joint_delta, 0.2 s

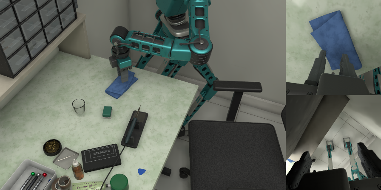R joints 113 3 -102 59 -65 93 -126, 519 3 1032, 0 0 -100, 0 -100 0, 94. L joints 48 65 -52 108 77 -94 41, 406 321 822, -2 -5 -100, 6 -100 5, 31. Torso joints 132. Camera 666 1241 1710, -24 -64 -73, -93 36 -1

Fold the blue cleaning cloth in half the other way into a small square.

L528483501454520475327500
